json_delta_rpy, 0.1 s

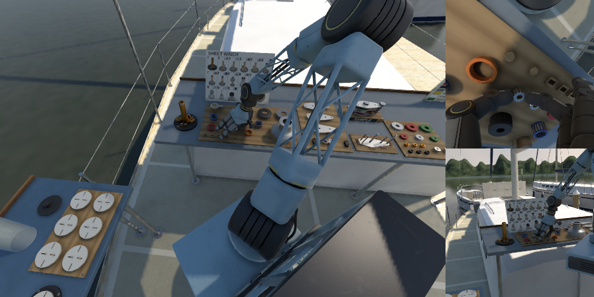R 554 -300 18, 20 13 -97, 14 98 16, 19, tips 0 -23 158, 30 106 171, 0 18 160, -30 104 173. Base. Camera 2 161 771, 50 -34 -79, -56 -83 0

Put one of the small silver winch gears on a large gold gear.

{"arm": {"position": {"x": 3.6, "y": 3.2, "z": 14.9}, "rotation": {"roll": 0.0, "pitch": 0.0, "yaw": -2.2}, "grip": 0.03, "ring": {"ring_x": 0.0, "ring_y": -0.3, "ring_z": 1.5}}}
